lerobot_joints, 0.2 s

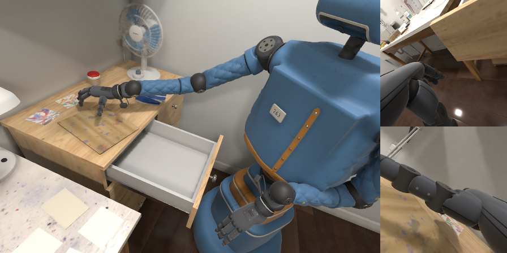R joints 46 32 -20 55 -4 -27 44, 742 -508 827, 49 -20 -85, 79 -32 53, 62, tips 125 6 35, 27 81 125, 6 90 124, -16 90 121. L joints -19 1 -21 124 -20 -64 19, 337 132 684, 0 0 -100, -100 0 0, 96, tips 17 13 122, 29 -106 123, 6 -107 125, -18 -107 121. Torso joints 321. Camera 702 289 1366, -41 -66 -63, -90 41 16
{"right_j1.pos": 45.6, "right_j2.pos": 31.8, "right_j3.pos": -19.7, "right_j4.pos": 54.9, "right_j5.pos": -3.6, "right_j6.pos": -27.3, "right_j7.pos": 43.8, "right_grip.pos": 65, "right_thumb_x.pos": 124.9, "right_thumb_y.pos": 6.3, "right_thumb_z.pos": 34.7, "right_index_x.pos": 26.6, "right_index_y.pos": 80.7, "right_index_z.pos": 124.7, "right_middle_x.pos": 5.6, "right_middle_y.pos": 89.8, "right_middle_z.pos": 124.2, "right_ring_x.pos": -16.5, "right_ring_y.pos": 90.1, "right_ring_z.pos": 121.3, "left_j1.pos": -19.4, "left_j2.pos": 0.6, "left_j3.pos": -20.5, "left_j4.pos": 123.6, "left_j5.pos": -20.2, "left_j6.pos": -63.5, "left_j7.pos": 19.5, "left_grip.pos": 100, "left_thumb_x.pos": 16.9, "left_thumb_y.pos": 12.6, "left_thumb_z.pos": 122.0, "left_index_x.pos": 29.1, "left_index_y.pos": -106.0, "left_index_z.pos": 123.5, "left_middle_x.pos": 5.6, "left_middle_y.pos": -106.9, "left_middle_z.pos": 124.6, "left_ring_x.pos": -18.0, "left_ring_y.pos": -107.0, "left_ring_z.pos": 121.0, "t1.pos": 321.3}

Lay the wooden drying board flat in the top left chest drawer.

{"right_j1.pos": 50.7, "right_j2.pos": 28.7, "right_j3.pos": -20.0, "right_j4.pos": 43.1, "right_j5.pos": -6.0, "right_j6.pos": -20.4, "right_j7.pos": 43.6, "right_grip.pos": 65, "right_thumb_x.pos": 124.9, "right_thumb_y.pos": 3.6, "right_thumb_z.pos": 33.1, "right_index_x.pos": 26.5, "right_index_y.pos": 80.9, "right_index_z.pos": 124.7, "right_middle_x.pos": 5.6, "right_middle_y.pos": 90.0, "right_middle_z.pos": 124.3, "right_ring_x.pos": -16.7, "right_ring_y.pos": 90.3, "right_ring_z.pos": 121.3, "left_j1.pos": -19.4, "left_j2.pos": 0.6, "left_j3.pos": -20.5, "left_j4.pos": 123.6, "left_j5.pos": -20.2, "left_j6.pos": -63.5, "left_j7.pos": 19.5, "left_grip.pos": 100, "left_thumb_x.pos": 16.8, "left_thumb_y.pos": 12.6, "left_thumb_z.pos": 122.0, "left_index_x.pos": 29.1, "left_index_y.pos": -105.9, "left_index_z.pos": 123.5, "left_middle_x.pos": 5.6, "left_middle_y.pos": -106.9, "left_middle_z.pos": 124.6, "left_ring_x.pos": -18.0, "left_ring_y.pos": -107.0, "left_ring_z.pos": 121.0, "t1.pos": 321.4}
